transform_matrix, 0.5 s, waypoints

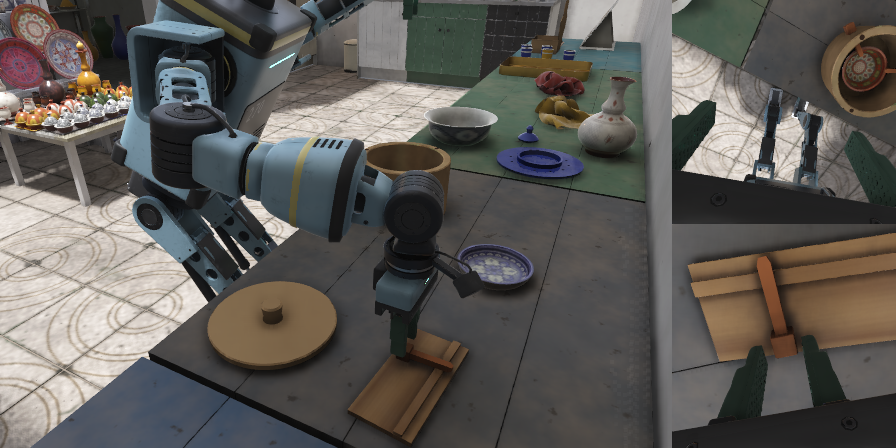R 528 -570 41, -1 -1 -100, -26 -96 1, 31. L 442 130 402, 0 0 -100, 0 -100 0, 110. Base. Camera 564 -1104 514, -21 85 -48, 97 23 -1
right matrix: 0.965 -0.263 -0.006 0.528 -0.263 -0.965 -0.006 -0.570 -0.004 0.007 -1.000 0.041; gripper: 0.031
left matrix: 1.000 0.000 -0.001 0.442 0.000 -1.000 -0.004 0.130 -0.001 0.004 -1.000 0.402; gripper: 0.110
base: 0.000 0.000 0.000

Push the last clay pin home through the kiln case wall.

right matrix: 0.965 -0.263 -0.004 0.528 -0.263 -0.965 -0.006 -0.569 -0.003 0.007 -1.000 0.024
left matrix: 1.000 0.000 -0.001 0.443 0.000 -1.000 -0.004 0.130 -0.001 0.004 -1.000 0.403
